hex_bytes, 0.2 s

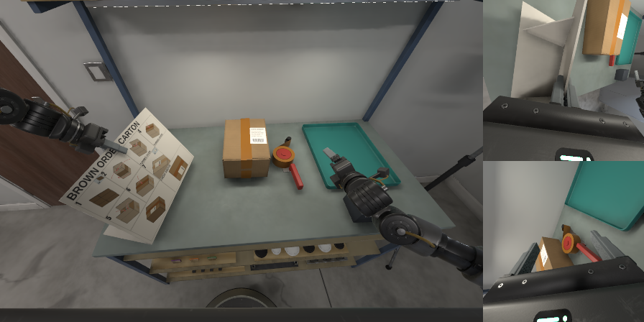R 329 507 428, 1 40 92, 60 73 -33, 99. L -403 452 434, 53 81 25, 85 -50 -16, 3. Base. Head 0 49. Camera 1579, 0 76 65, 100 0 0

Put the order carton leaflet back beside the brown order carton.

80080080080080080019C8007FA7FA800800800FFF800800738800800
